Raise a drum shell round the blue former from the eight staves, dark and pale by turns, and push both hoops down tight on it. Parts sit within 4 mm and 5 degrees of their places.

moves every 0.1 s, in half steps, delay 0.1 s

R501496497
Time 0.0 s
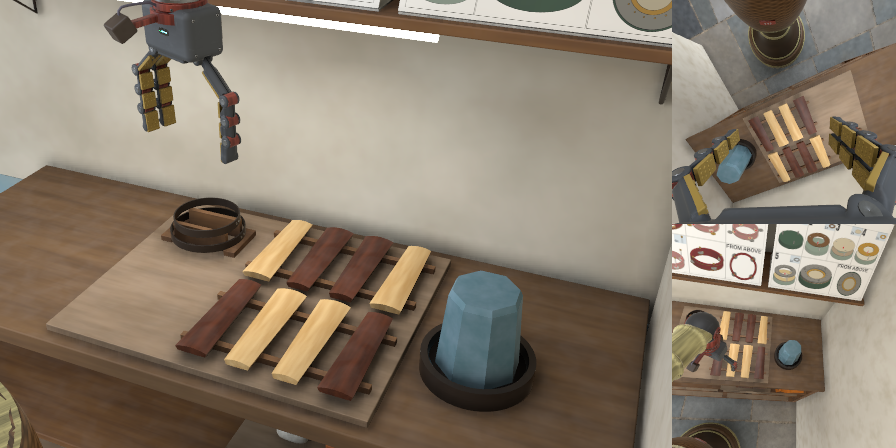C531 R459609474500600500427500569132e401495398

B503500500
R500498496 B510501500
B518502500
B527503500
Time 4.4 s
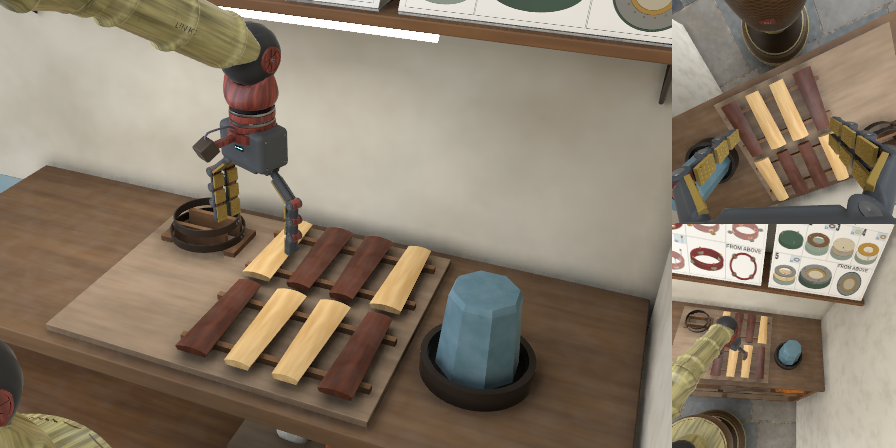C531 R476657496500600500427500569132e418541420

hold
hold
hold
hold
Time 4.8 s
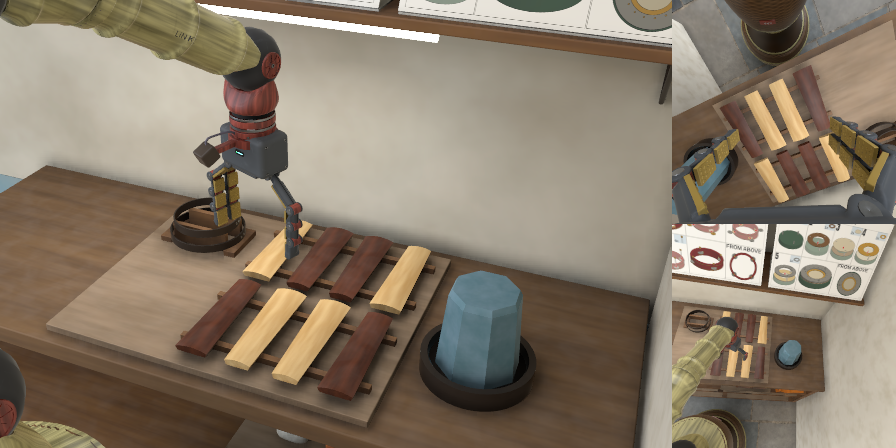C531 R476658496500600500427500569132e418544420

hold
R500510496500498500460
R498522497500496500460
R498532497500494500460
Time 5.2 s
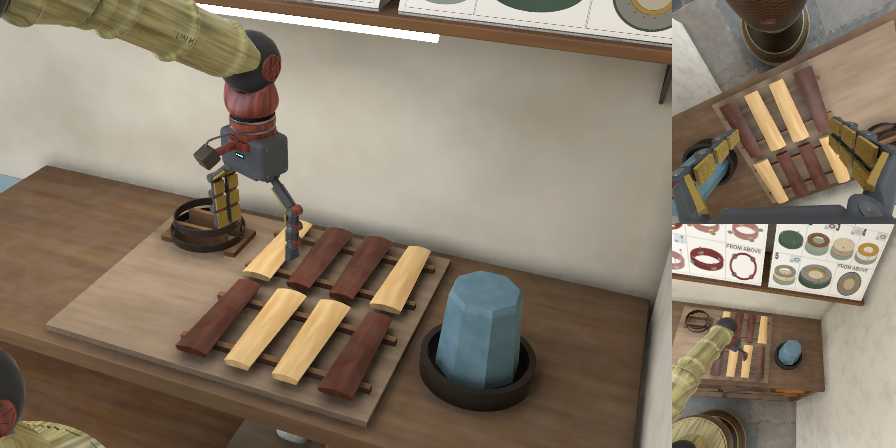C531 R476659496500600500427500568132e418544420

R498538497500492500500
R497546495500488500460
R496550498500484500460
R496554498501480502460
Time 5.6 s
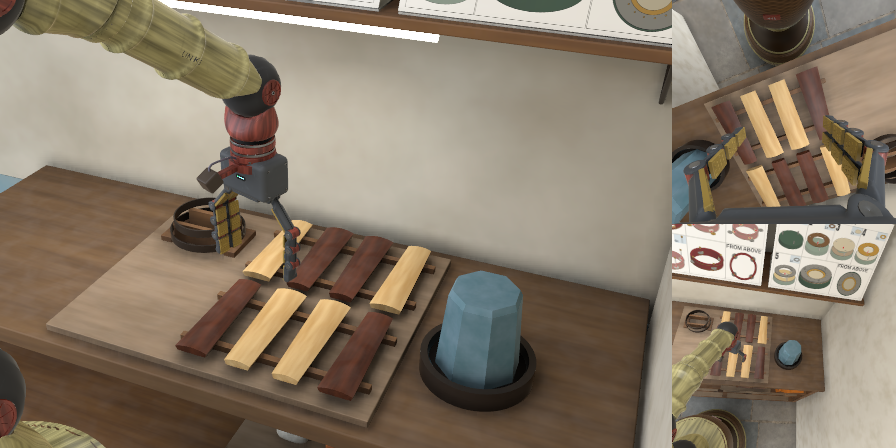C531 R475668496500600499422501563113e420546423

R495556496501476502460
R497556495502476499466
R497554495502478499500
R498550497502482499500
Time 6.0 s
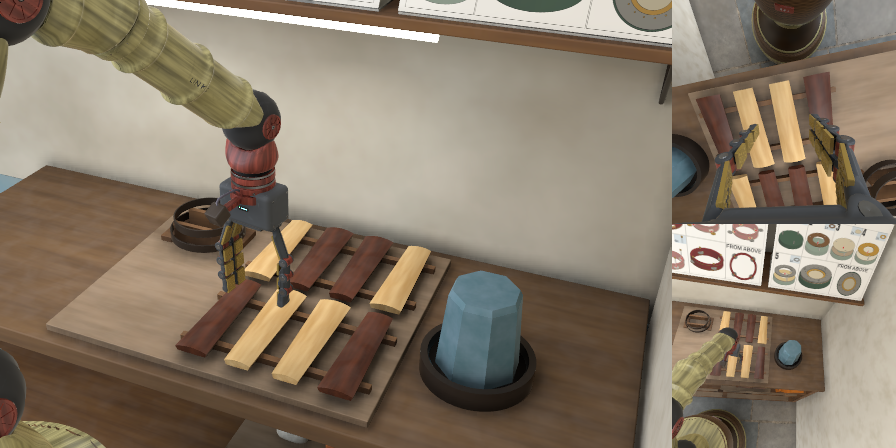C531 R474679495500600499414500551081e424548428

R498544497500484500500
R498538497500488500500
R498532497500492500500
R500526496502494499500
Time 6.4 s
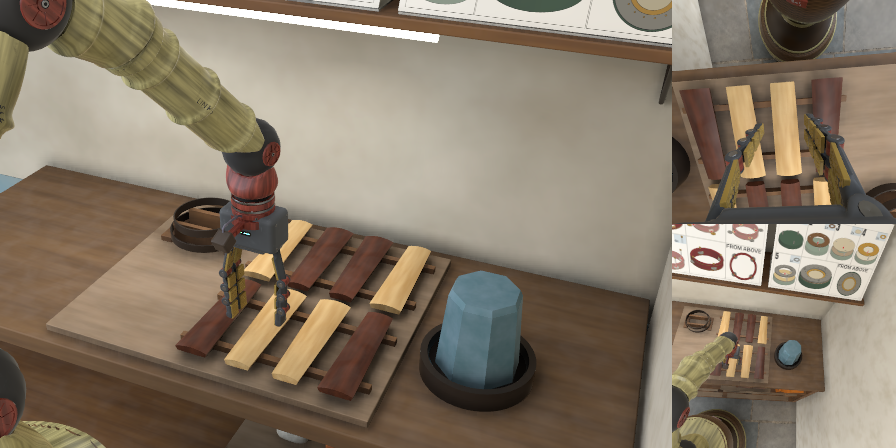C531 R474690495500600499408500539065e427551432

R500522496
R501512497
hold
hold
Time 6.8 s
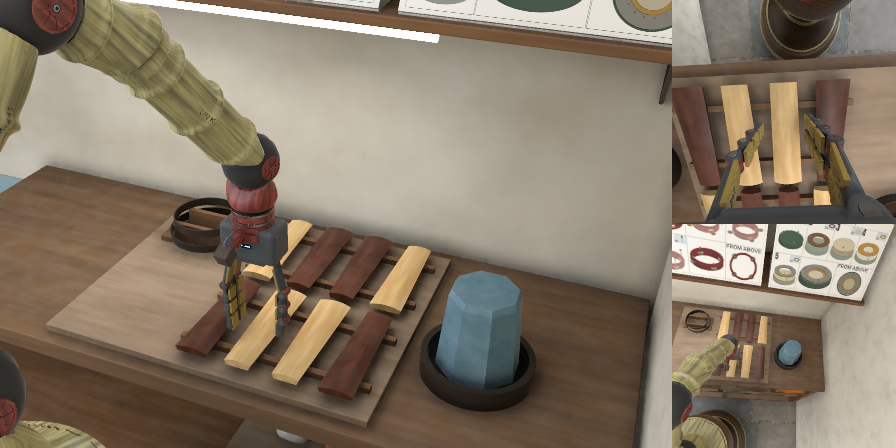C531 R474695495500600499407500538065e429552434

hold
hold
hold
R501494497
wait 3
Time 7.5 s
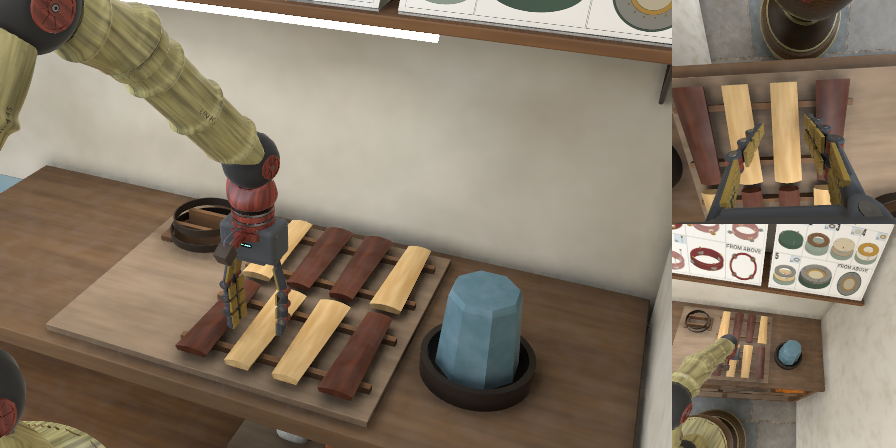C531 R474694495500600499407500538065e429552434

R498510501501498502500
R498522504
R499526503
R500520500
hold
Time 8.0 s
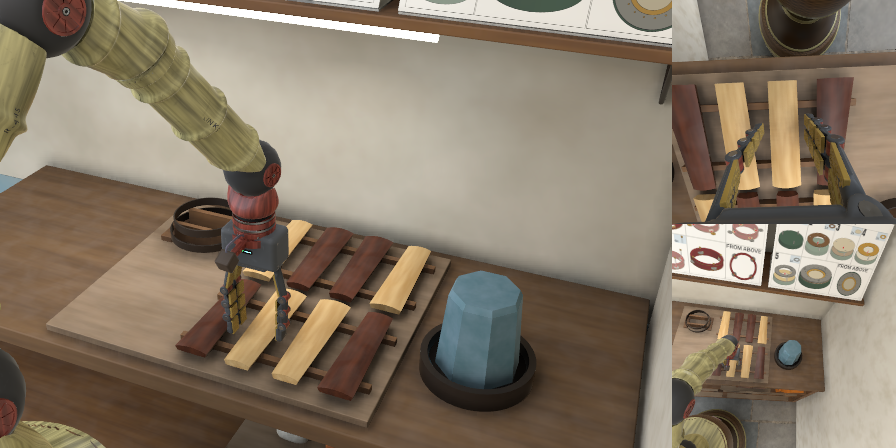C531 R474697496499600500407499537065e430554437

hold
R501496497
hold
R501498497500500500470
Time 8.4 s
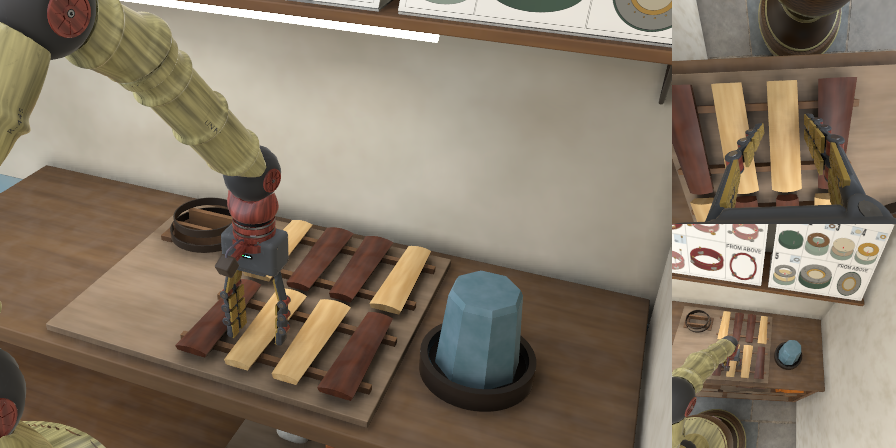C531 R474700496499600500407499537065e431554437

hold
hold
hold
hold
hold
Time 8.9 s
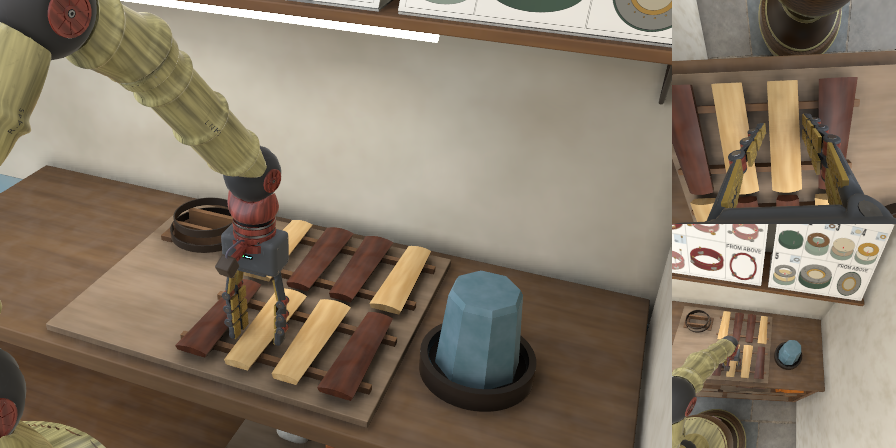C531 R474700496499600500407500537056e431554437

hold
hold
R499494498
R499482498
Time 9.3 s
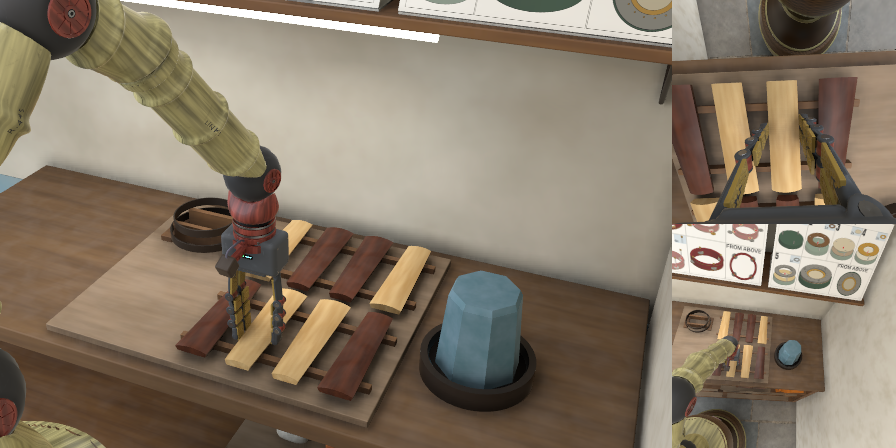C531 R474700496499600500407500537048e431554437

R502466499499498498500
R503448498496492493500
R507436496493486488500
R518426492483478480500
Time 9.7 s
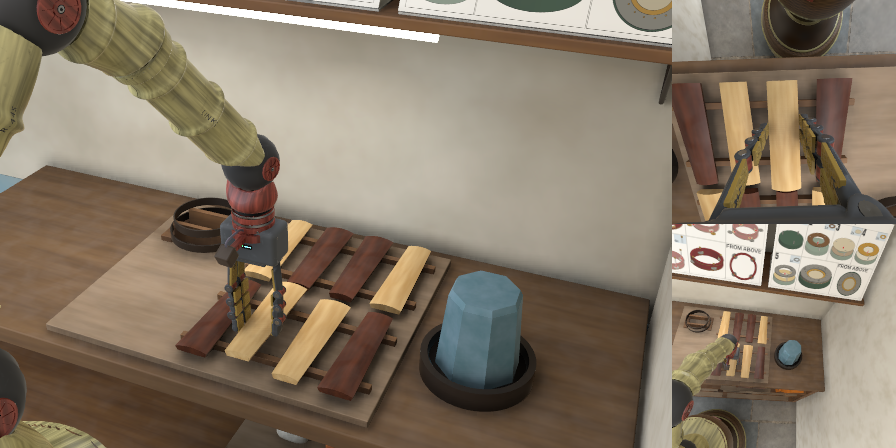C531 R474694496501600498406502535049e428552435

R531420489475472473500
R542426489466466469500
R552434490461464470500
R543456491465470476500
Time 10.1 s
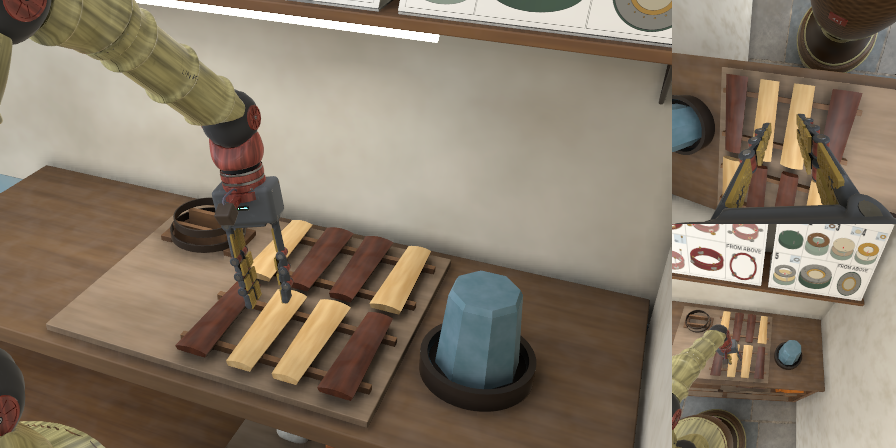C531 R479679494520597485403522514037e422549432

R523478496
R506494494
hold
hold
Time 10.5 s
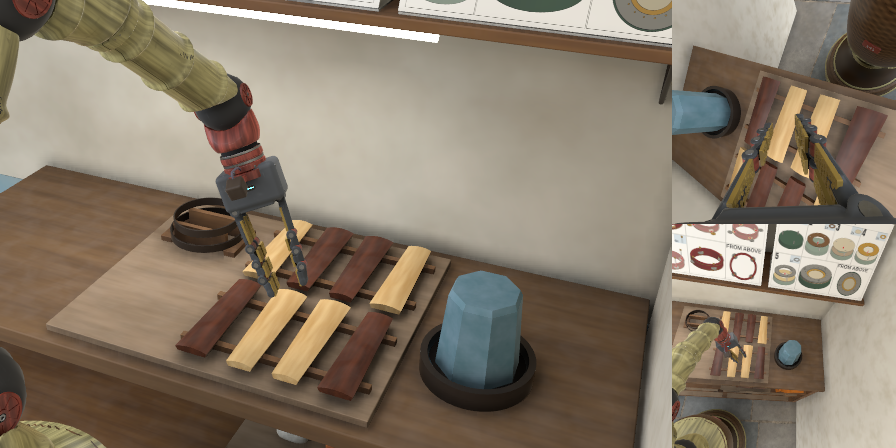C531 R485673494532591474406533497035e422550435

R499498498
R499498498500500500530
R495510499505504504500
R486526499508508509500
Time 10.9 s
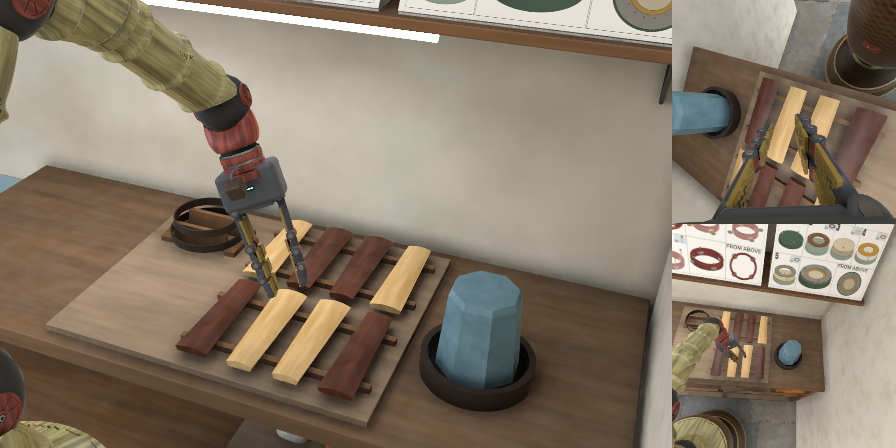C531 R485673494532591474406533497035e422550435

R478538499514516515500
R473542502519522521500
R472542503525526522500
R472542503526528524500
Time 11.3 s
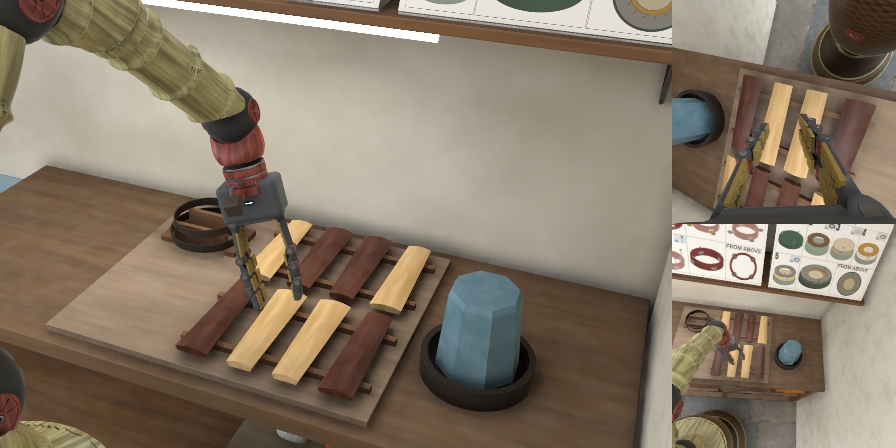C531 R481681494521596480403523510052e424551436

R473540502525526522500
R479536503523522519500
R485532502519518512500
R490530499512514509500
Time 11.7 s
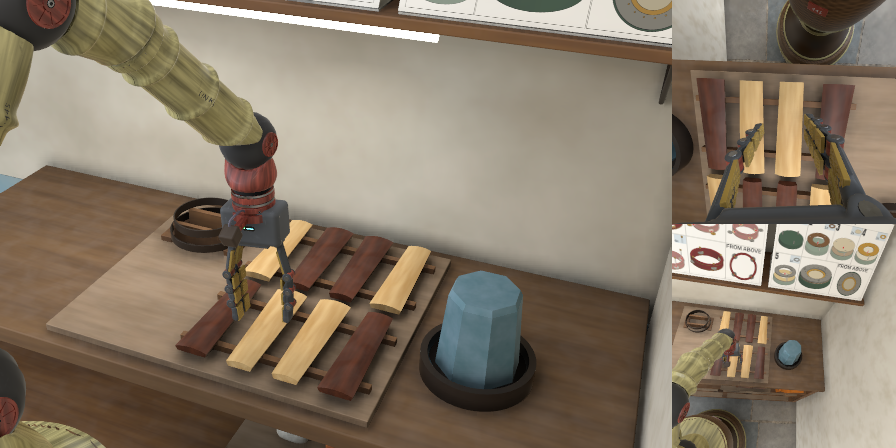C531 R476690495503600494405505530065e427552434

R496520498508508505500
R499508498504502502500
hold
hold
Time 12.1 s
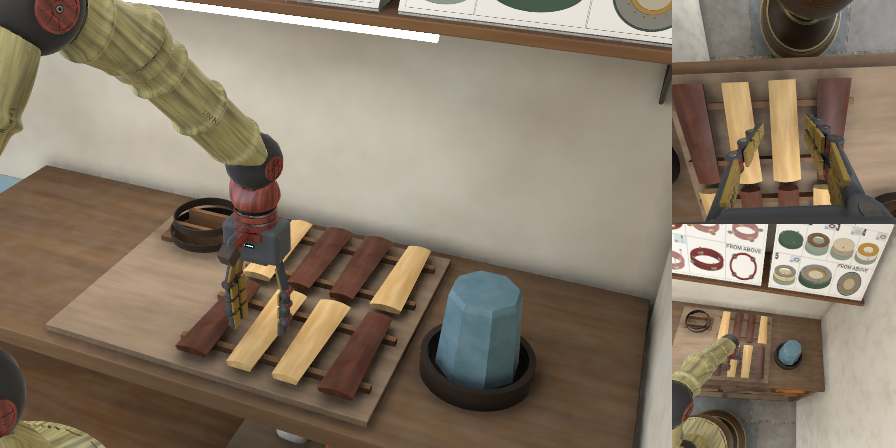C531 R475695496499600500407499536065e429553435

R501510497
R500524500500498500500
R499528498
R499520498
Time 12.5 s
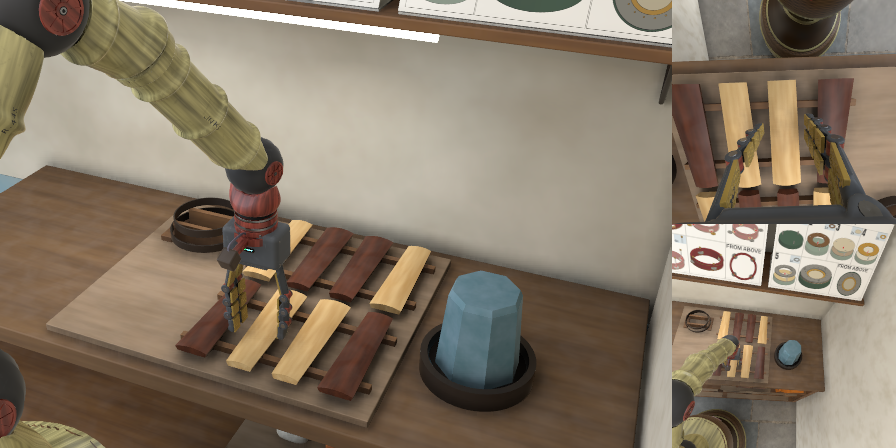C531 R474697496499600500407499536065e430554436

R500508496
R501500497
hold
hold
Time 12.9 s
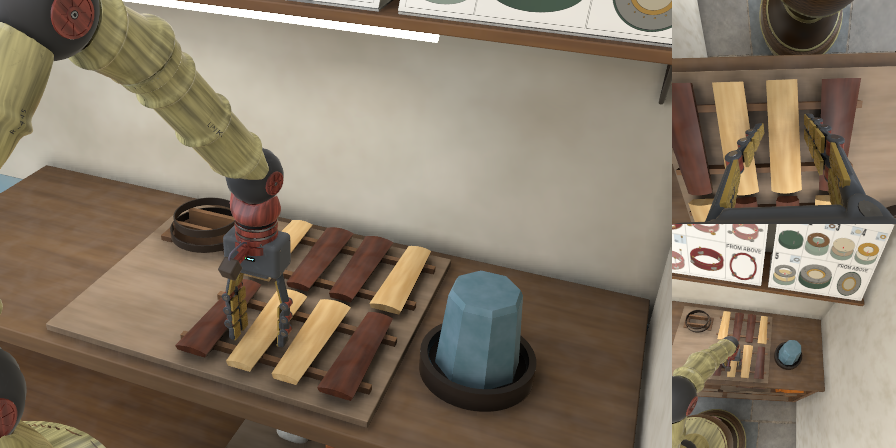C531 R474700496499600500406499535065e431555437

R501496497500500500470
hold
hold
R499498498
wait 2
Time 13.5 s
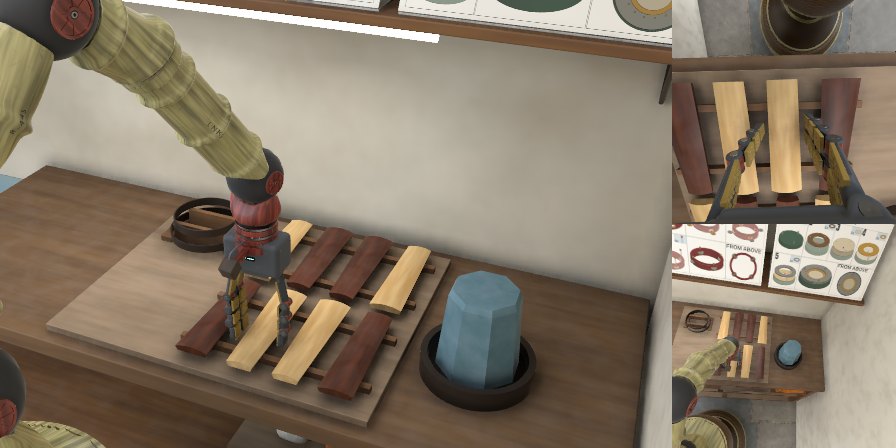C531 R474700496499600500406499535061e431555438

hold
hold
hold
hold
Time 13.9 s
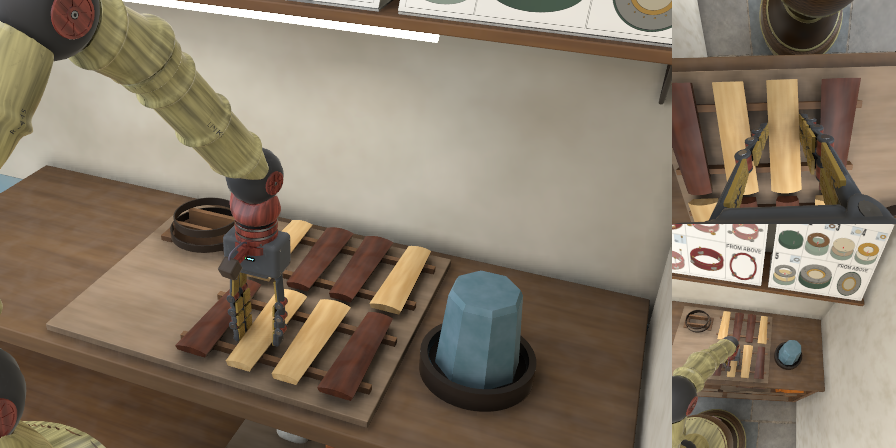C531 R474700496499600500406499535048e431555438

R501488497
R501474497
R502456496500498496500
R504442495497490490500
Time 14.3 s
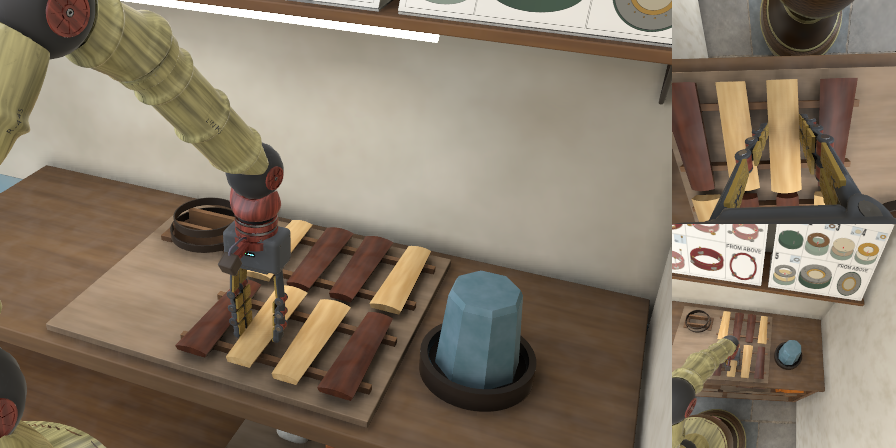C531 R475697496499600500406499535048e431554437

R510432494488482484500
R524422493479474476500
R537420492470468469500
R548426490463464469500
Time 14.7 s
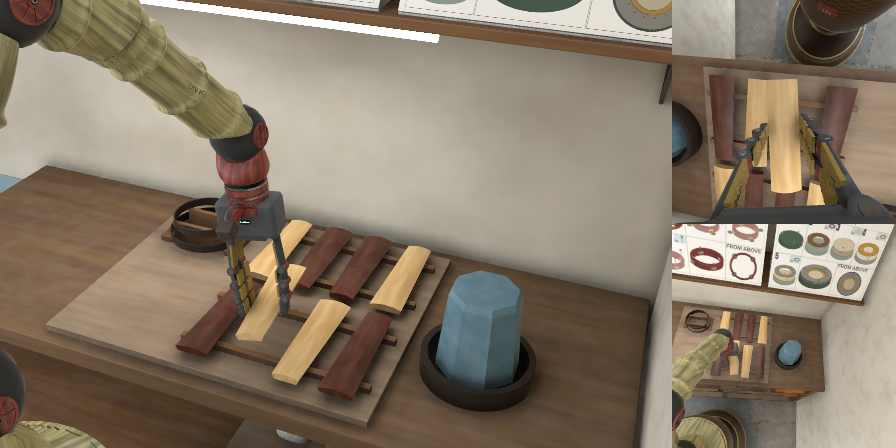C531 R478683495514599491403515520048e424550432

R552438490459464471500
R557450490458464472500
R559456490456464473500
R560462492452462475500
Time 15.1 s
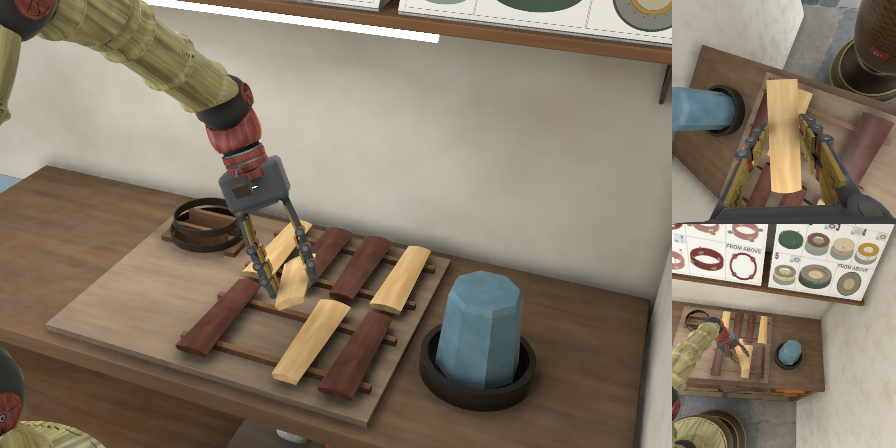C531 R487672493535590473406534492048e423550436

R561468494451462476500
R564474495449464477500
R566478498450466478500
R569482499450466478500
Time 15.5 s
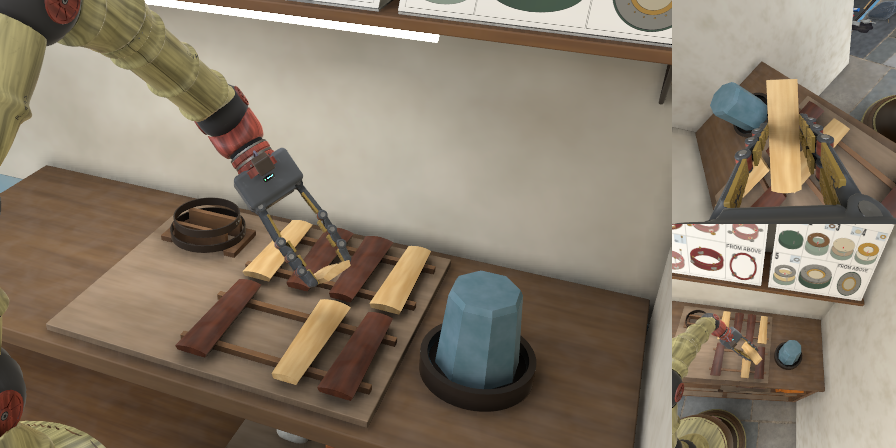C531 R502665492560567456421538452048e425554445

R572488499450466478500
R574494503449466477500
R577500505449468477500
R580506506450470474500
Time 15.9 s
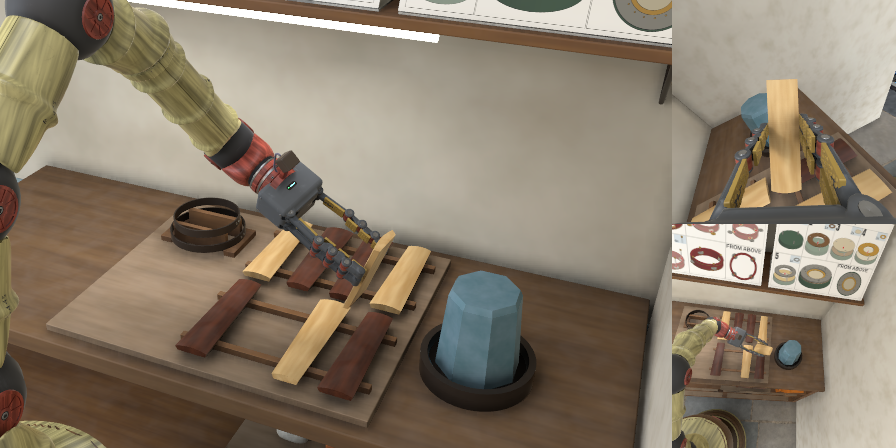C531 R517664493579540453441526423048e430561456

R580512506454472474500
R575518505461476474500
R562518498466482478500
R548516495471488482500
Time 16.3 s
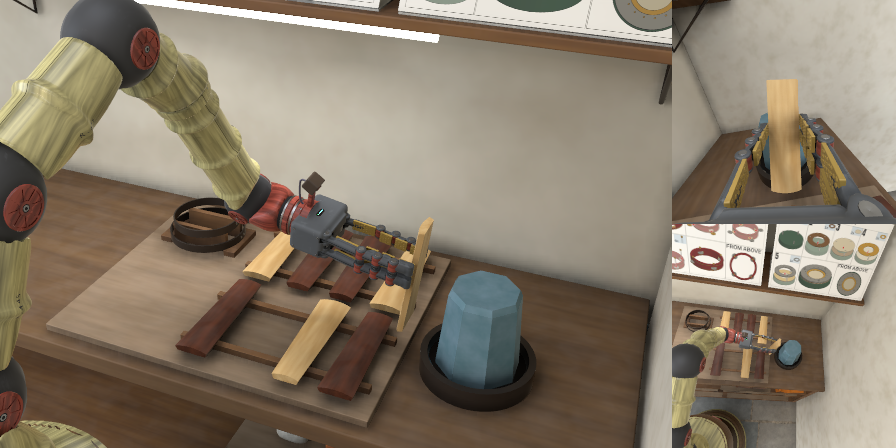C531 R533667495591511459458508409048e439573466

R530512492479494489500
R515504494
hold
hold
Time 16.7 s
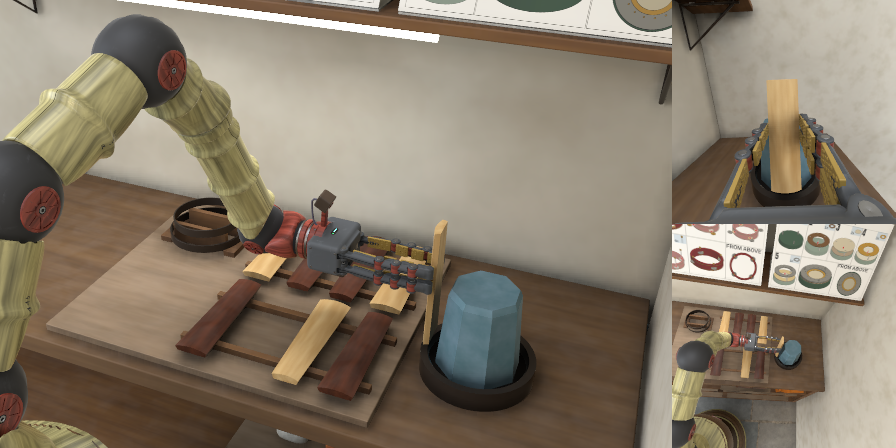C531 R538669494593500462462500407048e445580470

hold
hold
R501498497499500498500
R500498496
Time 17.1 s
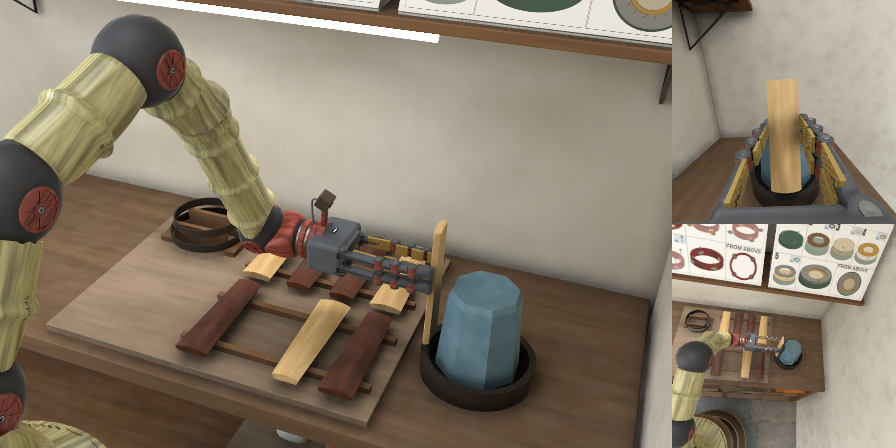C531 R538669494593501462462500407048e445580470

hold
hold
R501498497
hold
R502498496501500502500
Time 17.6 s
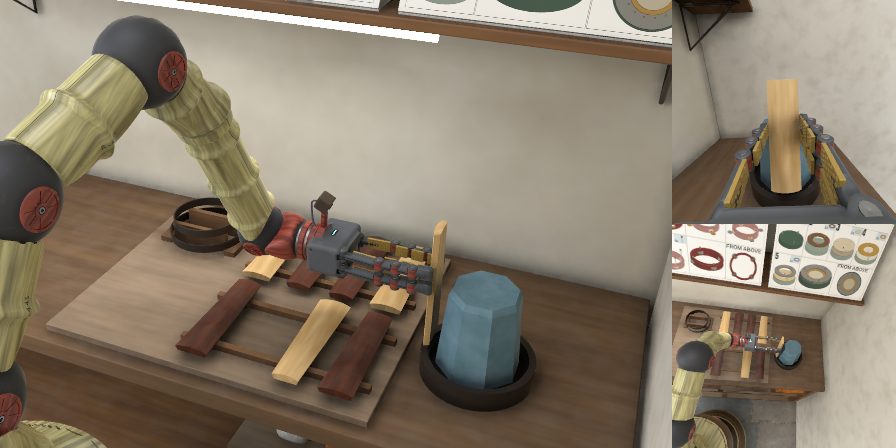C531 R538669494593500462462500407048e445581470

R513504495503500505500
R524510490503500510500
R524514490
R514514492
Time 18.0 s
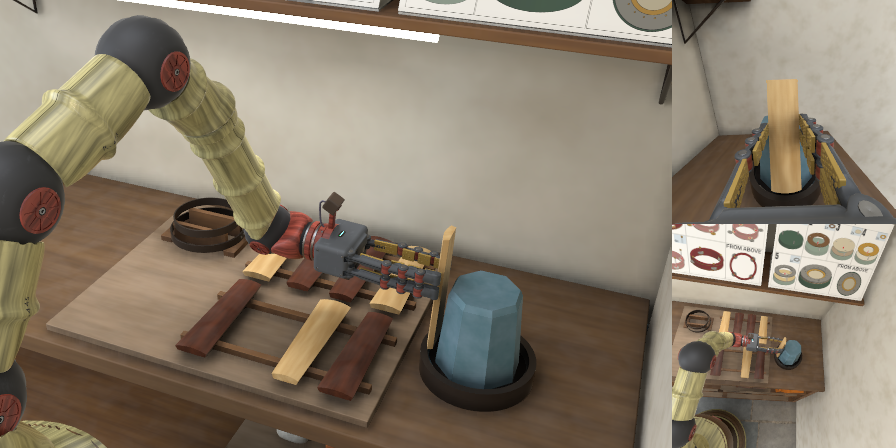C531 R542671493592504462462499407048e446580469

R504518495
R499518498
R499514498
R499510498
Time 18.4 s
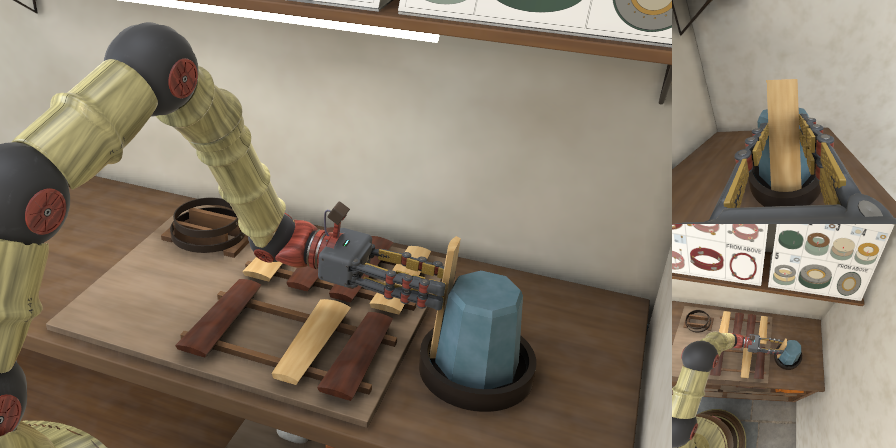C531 R543675493592505462462499407048e448583470

R501506497
hold
hold
R501498497501500502518
hold
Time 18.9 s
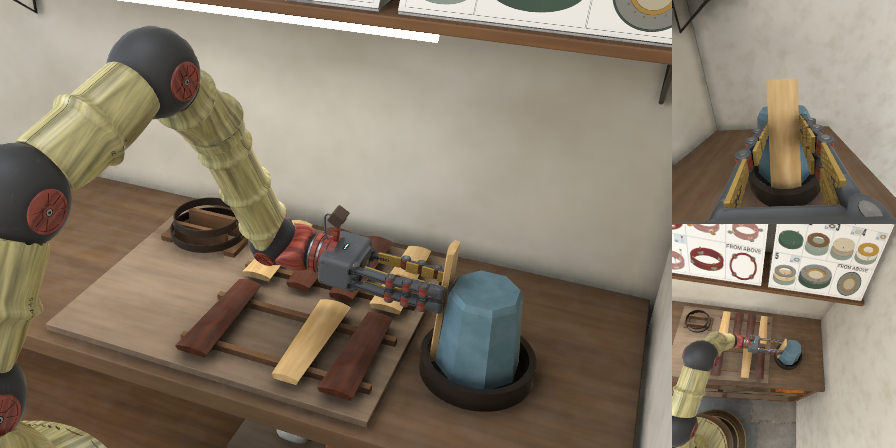C531 R543676493592505462462499407048e449584471

hold
hold
hold
hold
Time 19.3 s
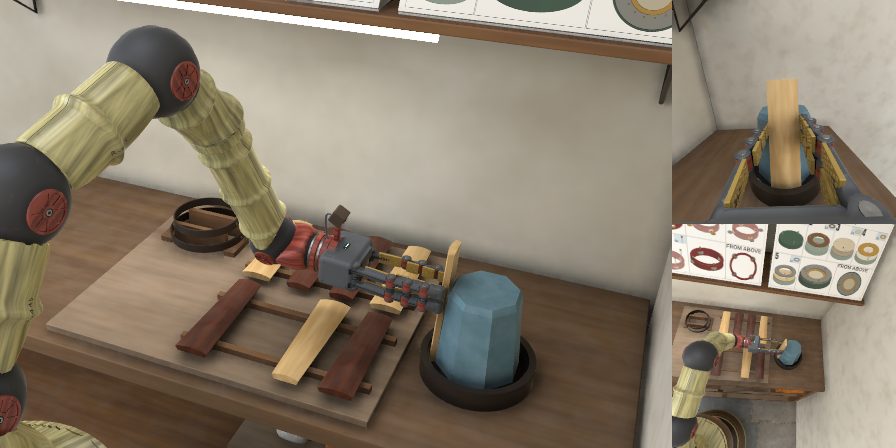C531 R543677493592505462462499407050e449584471

hold
hold
R489496502
R470496508
